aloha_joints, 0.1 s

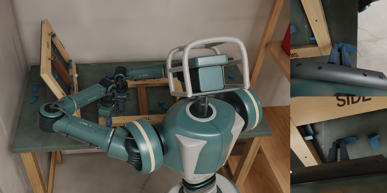R joints 87 -7 -101 53 -86 79 -9, 518 75 17, 0 0 -100, 94 -34 0, 8. L joints 102 48 -108 116 -87 78 -66, 404 186 71, 0 0 -100, -73 68 0, 8. Torso joints 386. Base. Camera -547 548 1149, 64 -37 -67, -47 -88 4
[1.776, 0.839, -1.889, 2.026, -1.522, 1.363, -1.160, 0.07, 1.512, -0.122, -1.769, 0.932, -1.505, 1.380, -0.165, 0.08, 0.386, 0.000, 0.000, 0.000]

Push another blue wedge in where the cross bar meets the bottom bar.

[1.776, 0.839, -1.889, 2.024, -1.521, 1.363, -1.161, 0.00, 1.507, -0.126, -1.769, 0.921, -1.503, 1.381, -0.173, 0.00, 0.386, 0.000, 0.000, 0.000]
